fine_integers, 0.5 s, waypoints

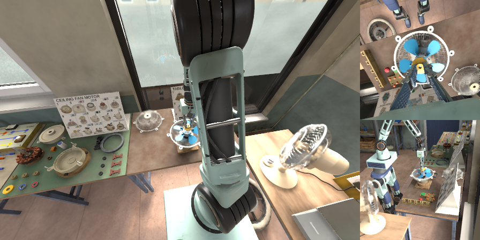R 438 -10 222, 0 0 -100, -1 100 0, 21. Base. Camera -3 122 789, 65 -12 -75, -18 -98 0
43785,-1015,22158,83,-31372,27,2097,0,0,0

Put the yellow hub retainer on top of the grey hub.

43926,-399,21816,-57,-31390,-44,0,-16,24,1
